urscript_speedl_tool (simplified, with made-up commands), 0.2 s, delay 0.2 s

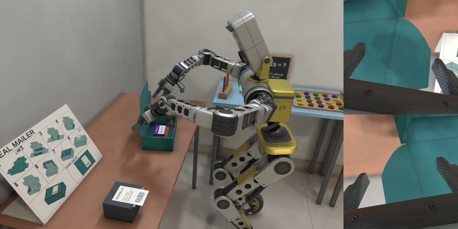R -88 648 1405, -62 76 -19, 20 -8 -98, 110. L -138 642 1127, -58 71 40, -57 0 -82, 109. Base. Camera 1565, 0 47 88, 100 0 0

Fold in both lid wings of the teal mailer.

right: speedl(in_tool([-0.036, 0.001, 0.026, -0.13, -0.11, -0.33]), a=5)
right: rq_move(0)
left: speedl(in_tool([0.000, 0.000, 0.000, 0.00, 0.00, 0.00]), a=5)
left: rq_move(3)
set_base([0.000, 0.000, 0.00])
